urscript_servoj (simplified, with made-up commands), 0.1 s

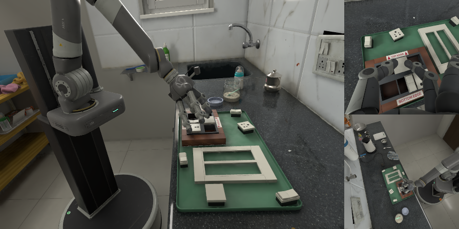R joints -21 10 11 137 63 -20 50, 551 223 83, 69 15 -71, 23 -97 2, 15, tips 0 -22 176, 30 123 159, 0 17 178, -30 124 157. Torso joints 685. Base. Camera 864 -397 444, -54 70 -46, 82 57 -9
servoj([-0.3621, 0.1668, 0.1921, 2.3915, 1.1046, -0.3564, 0.8652])
rq_move(229)
set_thumb([0.000, -0.022, 0.176])
set_index([0.030, 0.123, 0.159])
set_middle([0.000, 0.017, 0.178])
set_ring([-0.030, 0.124, 0.157])
set_torso([0.685])
set_base([0.000, 0.000, 0.0000])

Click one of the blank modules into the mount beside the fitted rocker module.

servoj([-0.4459, 0.1832, 0.1572, 2.3541, 1.4466, -0.4240, 0.6913])
rq_move(244)
set_thumb([0.000, -0.017, 0.176])
set_index([0.030, 0.125, 0.157])
set_middle([0.000, 0.012, 0.178])
